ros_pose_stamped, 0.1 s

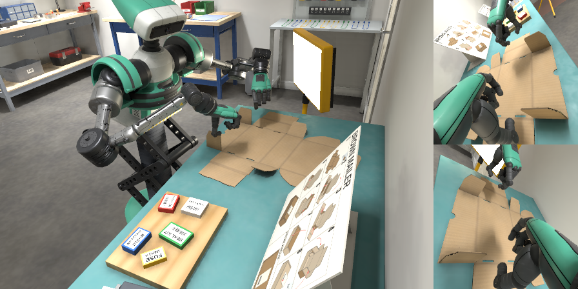R 480 -105 87, 7 10 -99, 46 88 12, 29, tips 16 17 107, 16 78 108, 6 44 74, -10 40 66, -21 39 60. L 479 125 86, 5 -11 -99, -42 90 -12, 29, tips 16 -16 107, 16 -77 107, 6 -44 75, -10 -40 66, -21 -39 59. Base. Camera 971 -897 616, -48 70 -53, 84 54 -5
right_pose: {position: {x: 0.4798, y: -0.1045, z: 0.0868}, orientation: {x: 0.240, y: 0.969, z: 0.056, w: 0.021}}
right_gripper: {position: 0.0290}
right_thumb: {thumb_x: 0.0158, thumb_y: 0.0167, thumb_z: 0.1066}
right_index: {index_x: 0.0160, index_y: 0.0775, index_z: 0.1076}
right_middle: {middle_x: 0.0061, middle_y: 0.0438, middle_z: 0.0740}
right_ring: {ring_x: -0.0097, ring_y: 0.0398, ring_z: 0.0660}
right_little: {little_x: -0.0211, little_y: 0.0392, little_z: 0.0596}
left_pose: {position: {x: 0.4791, y: 0.1253, z: 0.0858}, orientation: {x: -0.216, y: 0.975, z: -0.058, w: 0.014}}
left_gripper: {position: 0.0291}
left_thumb: {thumb_x: 0.0164, thumb_y: -0.0164, thumb_z: 0.1070}
left_index: {index_x: 0.0160, index_y: -0.0775, index_z: 0.1072}
left_middle: {middle_x: 0.0061, middle_y: -0.0436, middle_z: 0.0747}
left_ring: {ring_x: -0.0097, ring_y: -0.0398, ring_z: 0.0658}
left_little: {little_x: -0.0211, little_y: -0.0394, little_z: 0.0595}
base: {forward: 0.0000, left: 0.0000, turn_left: 0.000}

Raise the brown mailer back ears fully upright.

right_pose: {position: {x: 0.5298, y: -0.1358, z: 0.0834}, orientation: {x: 0.168, y: 0.984, z: 0.058, w: 0.017}}
right_gripper: {position: 0.0292}
right_thumb: {thumb_x: 0.0158, thumb_y: 0.0161, thumb_z: 0.1061}
right_index: {index_x: 0.0160, index_y: 0.0775, index_z: 0.1079}
right_middle: {middle_x: 0.0061, middle_y: 0.0438, middle_z: 0.0739}
right_ring: {ring_x: -0.0100, ring_y: 0.0405, ring_z: 0.0663}
right_little: {little_x: -0.0208, little_y: 0.0392, little_z: 0.0595}
left_pose: {position: {x: 0.5302, y: 0.1529, z: 0.0814}, orientation: {x: -0.143, y: 0.988, z: -0.059, w: 0.009}}
left_gripper: {position: 0.0292}
left_thumb: {thumb_x: 0.0159, thumb_y: -0.0157, thumb_z: 0.1068}
left_index: {index_x: 0.0159, index_y: -0.0775, index_z: 0.1072}
left_middle: {middle_x: 0.0061, middle_y: -0.0440, middle_z: 0.0746}
left_ring: {ring_x: -0.0097, ring_y: -0.0398, ring_z: 0.0657}
left_little: {little_x: -0.0209, little_y: -0.0394, little_z: 0.0595}
base: {forward: 0.0001, left: 0.0001, turn_left: 0.000}
